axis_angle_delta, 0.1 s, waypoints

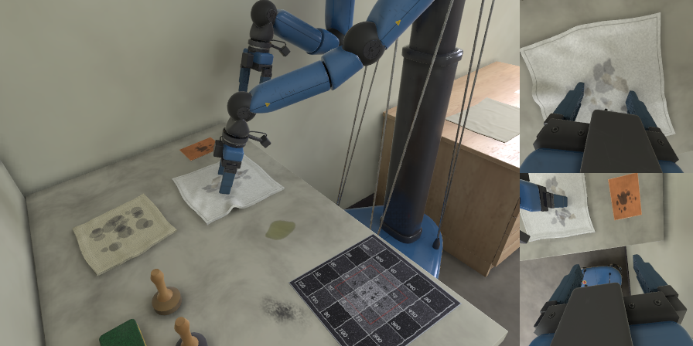R 445 -203 1047, 31 1 -95, 3 -100 0, 94. L 652 -50 899, 32 -15 -94, -42 -91 0, 79. Camera 949 704 1478, -39 -72 -58, -84 54 -10

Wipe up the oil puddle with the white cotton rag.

right position: 0.0 0.0 0.0
left position: -0.5 0.2 -0.4; rotation: -0.47 0.53 -0.70 0.4; gripper: 6.4
